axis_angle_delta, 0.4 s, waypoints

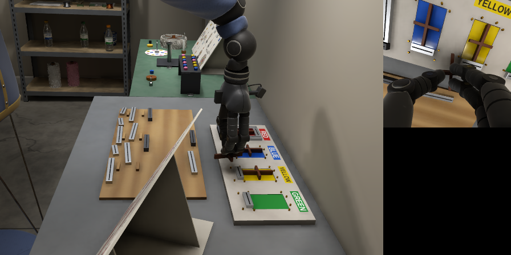R 864 -85 73, -2 0 -100, 41 -91 -1, 6, tips 0 -15 177, 15 13 178, -15 13 178. Base. Camera 855 -1009 561, -9 90 -43, 99 12 4

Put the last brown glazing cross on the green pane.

position: 7.3 -10.0 -0.2; rotation: -0.05 -0.09 -0.99 8.5; gripper: 0.0; thumb: 0.0 1.0 -0.4; index: 0.0 -0.8 -0.3; middle: 0.0 -0.8 -0.3
base: 0.0 0.0 0.0
